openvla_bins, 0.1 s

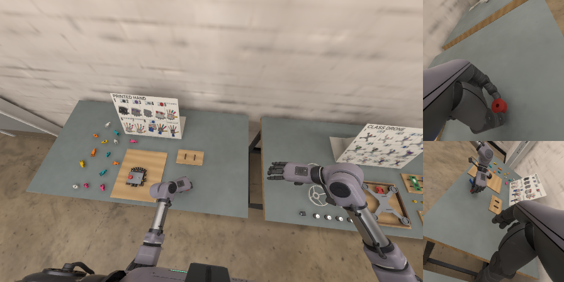R 318 172 628, 0 39 92, -96 -26 11, 96, tips 15 -12 123, 26 105 124, 5 106 125, -16 106 122, -40 102 103. L -152 293 881, 0 39 92, -93 35 -14, 11, tips 15 -27 124, 22 -62 126, 5 -44 74, -11 -40 66, -27 -38 59. Base. Camera 944, 0 -39 -92

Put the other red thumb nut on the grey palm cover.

128 128 128 128 128 128 255 128 128 128 128 128 128 128 128 128 128 128 128 128 128 128 128 127 127 128 128 128 0 129 125 127 128 131 127 128 128 128 128 128 128 128 128 128 128 128 128
